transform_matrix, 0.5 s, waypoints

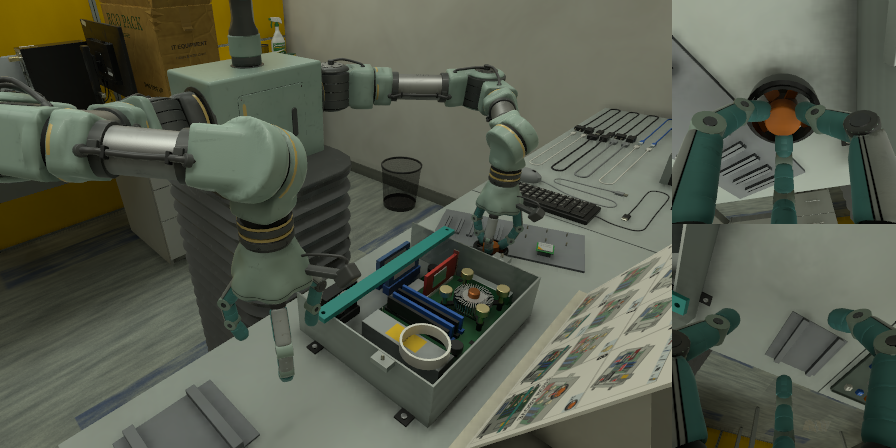R 496 -301 185, 0 0 -100, 1 -100 0, 87, tips 0 -52 147, 45 26 147, -45 26 147. L 488 271 54, 0 0 -100, 27 -96 0, 25, tips 0 20 146, 18 -11 146, -18 -10 145. Base. Camera 840 -519 587, -63 59 -51, 69 72 -2
right matrix: 1.000 0.013 -0.002 0.496 0.013 -1.000 0.003 -0.301 -0.002 -0.003 -1.000 0.185; gripper: 0.087; thumb: 0.000 -0.052 0.147; index: 0.045 0.026 0.147; middle: -0.045 0.026 0.147
left matrix: 0.962 0.273 -0.003 0.488 0.273 -0.962 -0.002 0.271 -0.004 0.001 -1.000 0.054; gripper: 0.025; thumb: 0.000 0.020 0.146; index: 0.018 -0.011 0.146; middle: -0.018 -0.010 0.145
base: 0.000 0.000 0.000

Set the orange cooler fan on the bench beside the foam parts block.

right gripper: 0.088; index: 0.045 0.026 0.146; middle: -0.046 0.027 0.147
left matrix: 0.962 0.272 -0.001 0.488 0.272 -0.962 0.005 0.271 0.001 -0.005 -1.000 0.027; gripper: 0.011; thumb: 0.000 0.011 0.142; index: 0.007 -0.004 0.140; middle: -0.007 -0.005 0.140
